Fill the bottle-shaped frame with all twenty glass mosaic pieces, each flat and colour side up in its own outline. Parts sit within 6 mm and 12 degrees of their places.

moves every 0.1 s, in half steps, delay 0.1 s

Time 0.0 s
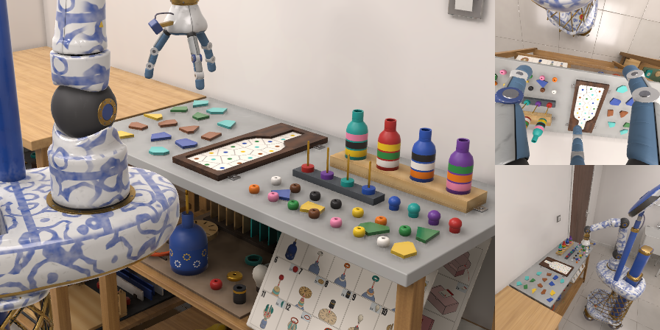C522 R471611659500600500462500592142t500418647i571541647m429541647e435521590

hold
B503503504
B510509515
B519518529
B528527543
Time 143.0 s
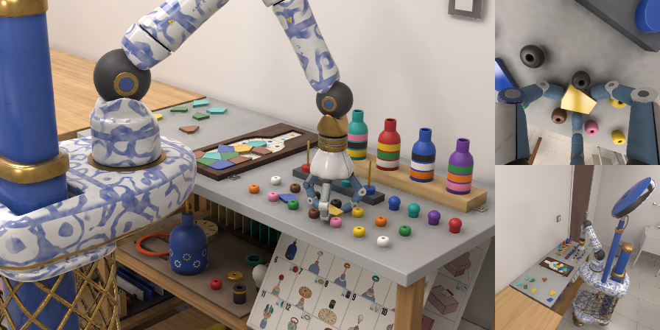C522 R545680630500600499566499425044t500470632i526515632m474515632e502549646

Rt500503500i496498500m504498500
R500500500t500506500i496498500m504498500
Rt500501500i499500500m501500500
Rt500501499i497498498m503498498
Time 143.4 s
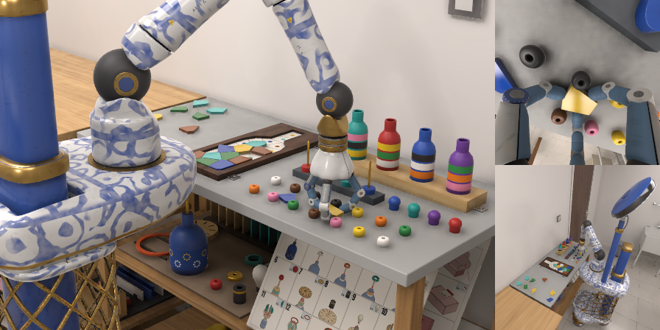C522 R545680630500600499566499425037t500473633i523513633m477513633e502549646

R500494500
R500486500
R500480500t500502499
R498476500500498500500i497499499
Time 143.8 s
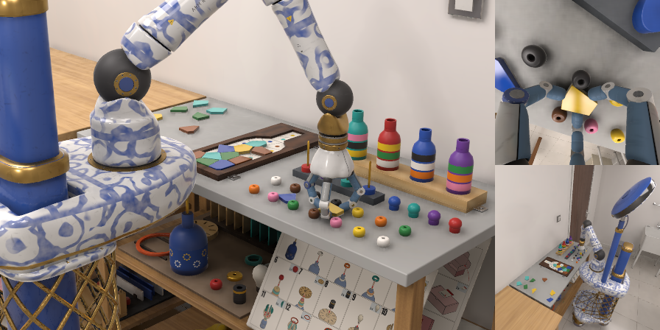C522 R545678630500600499566499425037t500473632i522513632m477513632e501548646

R489466505498492502500
R474458515493480505500
R443468537493452507500
R414486557497424508500
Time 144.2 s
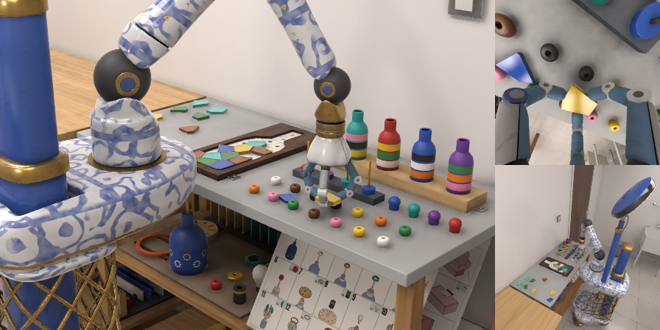C522 R543671631499600497572499430036t500473632i522513632m477513632e496544648

R396496571499406508500
R393500579499398510500
R400500586500396512500
R414500592500396512500
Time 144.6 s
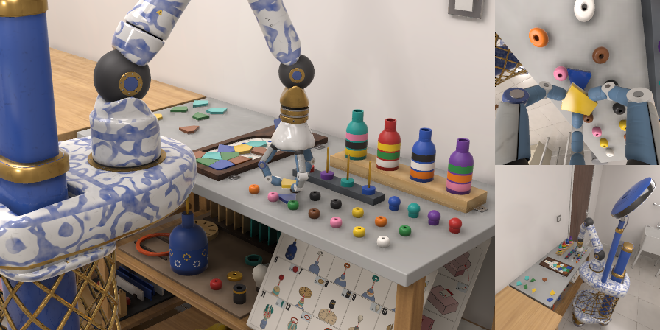C522 R522670646497600494599503488036t500473632i522513632m477513632e485536652

R431498594502396512500
R445498600502394514500
R466500605504396517500
R484500611504396517500
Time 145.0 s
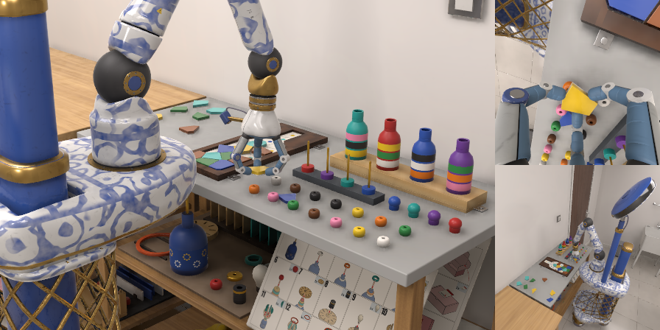C522 R507669666494599490578511561036t500473632i522513632m477513632e478534658

R501502615506396517500
R517502621508398517500
R532504625508398517500
R544506627508398517500
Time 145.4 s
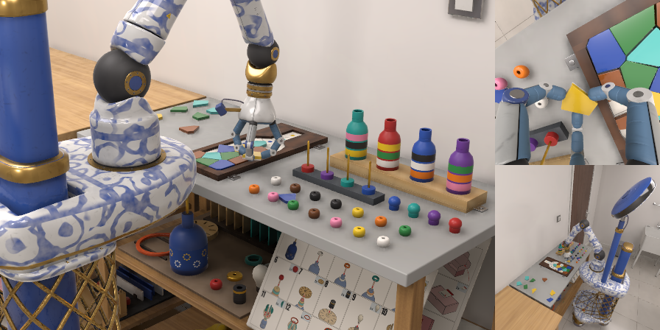C522 R507670691490599487511514598036t500473632i522513632m477513632e483540665

R549508621508404517500
R548508609508416515500
R537506575507444511500m503500499
R521504539505470505500
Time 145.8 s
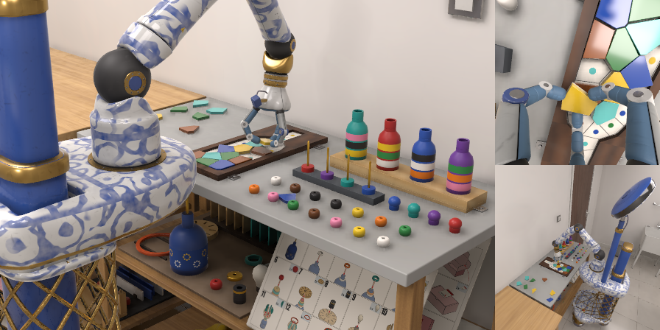C522 R516671716488598483443507582036t500473632i522513632m477513632e494556674

R508500513504488501500
R501500504502496500500
hold
hold
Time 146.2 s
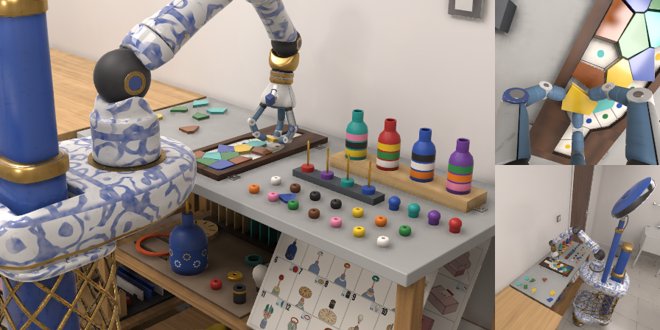C522 R519672722487598484431503573036t500473632i522513632m478513632e496560676

R500504498502502496500
R500508498
R498508498
R498508498
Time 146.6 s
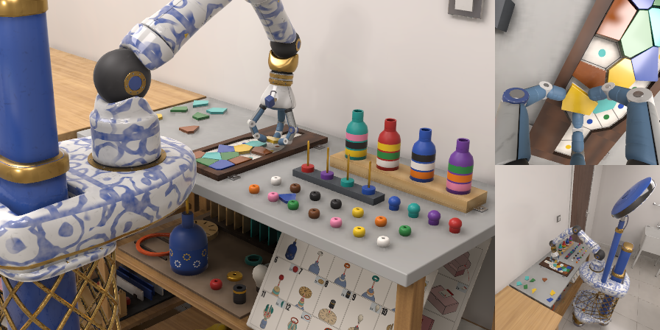C522 R519673722489598485432504573036t500473632i522513632m478513632e496560676

R500508500
R500510500
R500508500
R500506498
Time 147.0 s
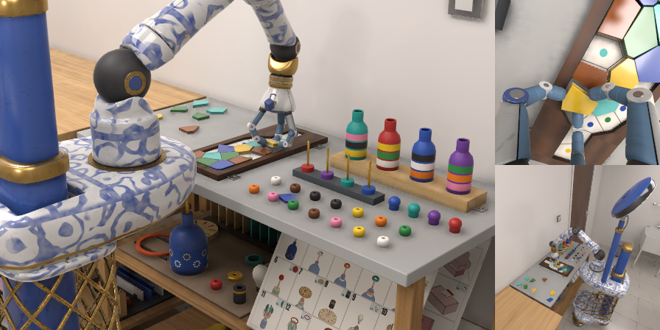C522 R519675721489598485432504573036t500473632i522513632m478513632e496561676

hold
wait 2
Rt500501500i499499500m501499500
Rt500500501i499500500m501500500
Rt500499500i501501500m499501500
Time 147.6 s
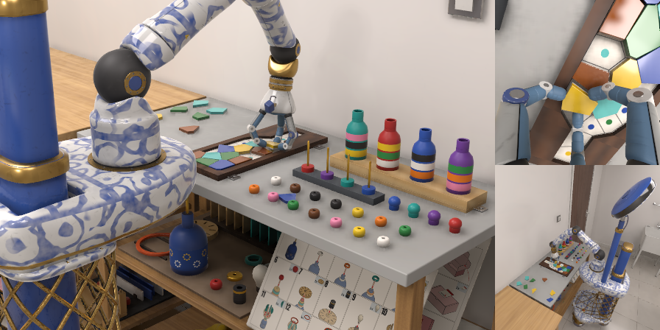C522 R519676721489598485432504573037t500473632i523513632m478513632e496561676

Rt500498500i501501500m499501500
Rt500497499i502501499m498501499
Rt500498500
R499500496i502501500m498501500
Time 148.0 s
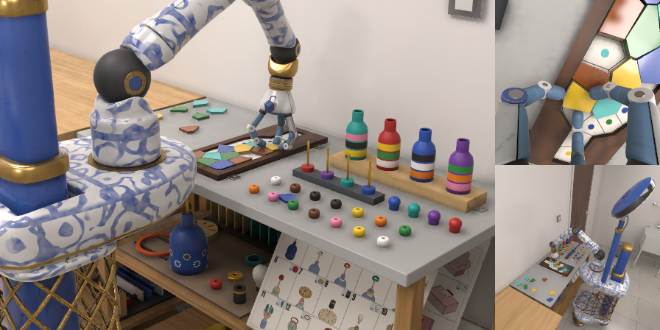C522 R519676721489598485432504573040t500471632i524514633m476514632e496561676

R497500494
R497500492
R499498494
R501490496
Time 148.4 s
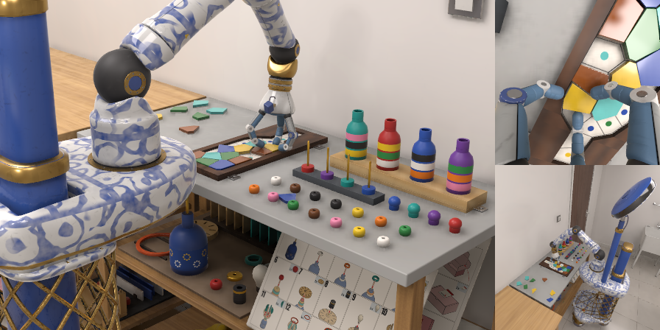C522 R519676720489598485432504573043t500470632i525515632m475515632e496561676

R500484500
R500484500
R498486500
R492484503502500496500
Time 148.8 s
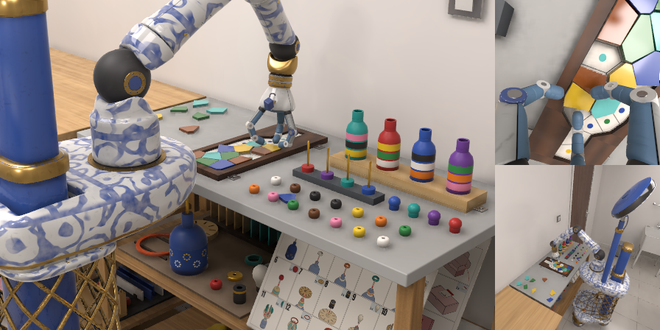C522 R519673720489598485432504573044t500470633i526515632m474515632e496559675

R479482507507502495500
R450488516507502495500
R420496526504504497500
R397500535502506496500
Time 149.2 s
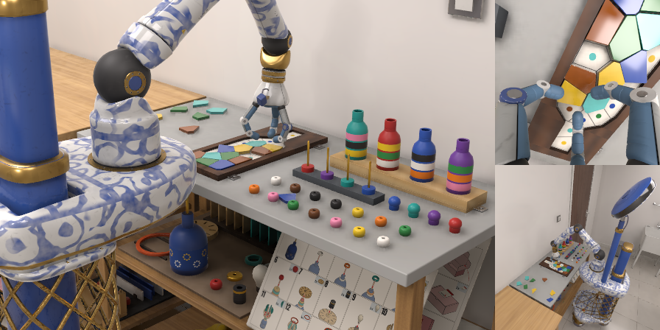C522 R513670722492599488433503574044t500470633i526515632m474515632e492554674

R386500540502506496500
R382500541504506497500
R380500541504506499500
R380500539504506499500
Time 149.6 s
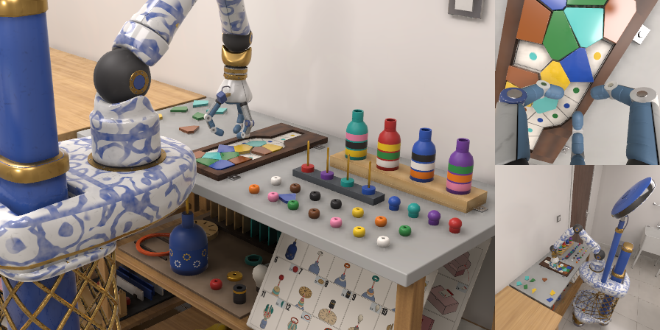C522 R490670730495599491436503577044t500470633i526515632m474515632e480550681

R380500539504506497500
R380500541504506497500
R382500541504506499500
R382502539504506499500
